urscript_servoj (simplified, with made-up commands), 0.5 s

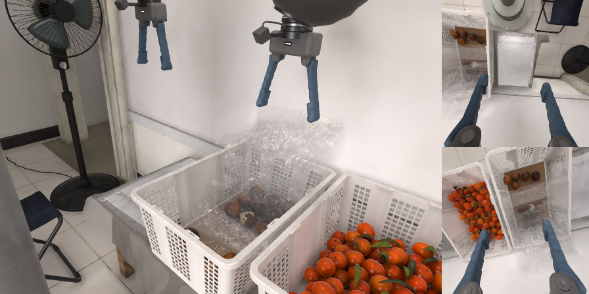R joints 51 49 -54 92 105 -118 80, 545 -334 437, 0 0 -100, 11 99 0, 124. L joints 67 29 -72 100 114 -123 103, 512 104 488, 0 0 -100, 10 99 0, 124. Camera -20 -623 624, 69 59 -42, 66 -75 3
right: servoj([0.8956, 0.8494, -0.9419, 1.6124, 1.8377, -2.0522, 1.3993])
right: rq_move(0)
left: servoj([1.1677, 0.5088, -1.2551, 1.7453, 1.9882, -2.1515, 1.7973])
left: rq_move(0)

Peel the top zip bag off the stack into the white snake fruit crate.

right: servoj([0.8730, 0.9798, -0.8946, 1.6248, 1.8861, -2.0309, 1.2854])
left: servoj([1.0225, 0.4963, -1.2419, 1.7153, 1.7392, -2.0335, 1.6945])
left: rq_move(52)
